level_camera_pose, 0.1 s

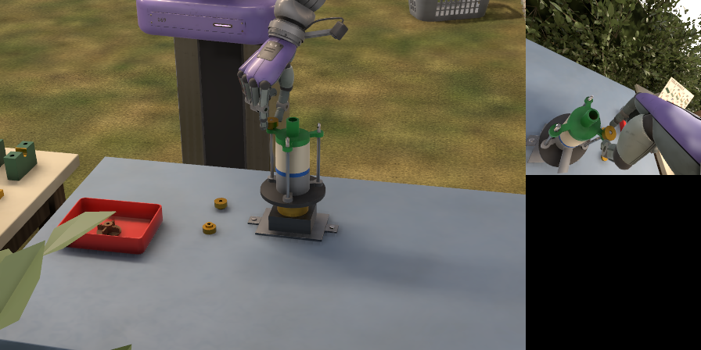R 4 561 1261, -1 100 1, -64 0 -77, 8, tips 15 27 121, 16 67 122, 7 32 74, -8 28 67, -17 30 58. Base. Camera 1561, -1 47 88, 100 2 0
R501640565499600501436500423008t500500500i500500500m500500500r500500500l500500500 B500500500

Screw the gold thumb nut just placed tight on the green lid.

R501640565500600500483500401010t500498500i499501500m500502506r500500503l500500504
